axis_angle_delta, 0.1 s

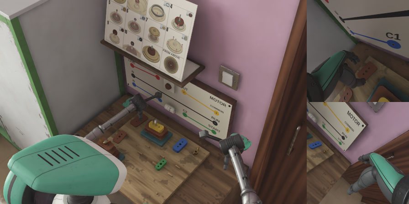R 506 -307 273, 0 0 -100, 100 0 0, 96, tips 15 -12 123, 21 106 124, 4 106 125, -13 107 122, -28 104 102. L 674 209 76, 6 -2 -100, -57 -82 -2, 58, tips 15 -11 124, 23 -84 125, 6 -84 125, -10 -40 66, -21 -39 59. Base. Camera -306 -464 1385, 60 35 -72, 48 -88 -3

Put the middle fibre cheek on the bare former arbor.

right position: 0.0 0.0 0.0
left position: 0.0 0.0 -1.0; rotation: -0.07 -0.01 1.00 8.1; gripper: 6.0; thumb: 0.0 0.1 0.0; index: 0.0 -0.1 0.0; middle: 0.0 -0.1 0.0; ring: 0.0 0.0 0.0; little: 0.0 0.0 0.0
base: 0.0 0.0 0.0
